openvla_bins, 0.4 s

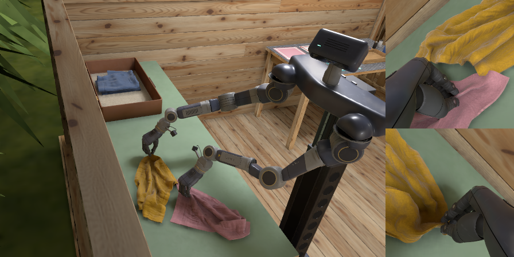R -223 130 1742, -9 81 58, -89 20 -42, 0, tips 15 37 125, 22 51 126, 4 51 127, -13 47 122, -27 49 109. L -37 297 1568, -10 81 57, 86 -22 46, 2, tips 15 -34 125, 22 -51 126, 3 -50 125, -13 -48 122, -28 -49 109. Base. Camera 1165, 9 -81 -58

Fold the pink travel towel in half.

128 128 128 128 128 128 0 128 128 128 128 128 128 128 128 128 128 128 128 128 128 128 129 126 125 128 129 127 0 128 128 128 128 128 128 128 128 128 128 128 128 128 128 128 128 128 128
